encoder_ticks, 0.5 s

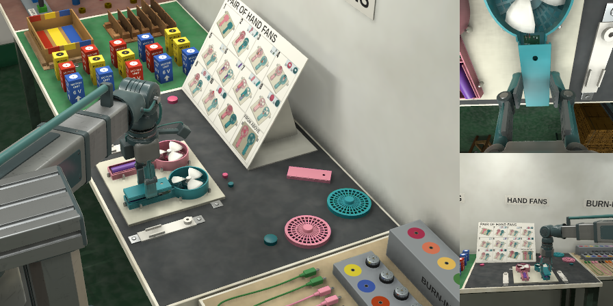R joints 46 81 68 66 0 -81 44, 461 -419 52, 0 0 -100, -100 -1 0, 37. Torso joints 659. Camera -844 -40 1084, 75 -33 -58, -41 -91 -1
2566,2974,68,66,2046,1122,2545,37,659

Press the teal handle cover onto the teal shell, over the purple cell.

2563,2961,71,68,2046,1135,2547,25,659
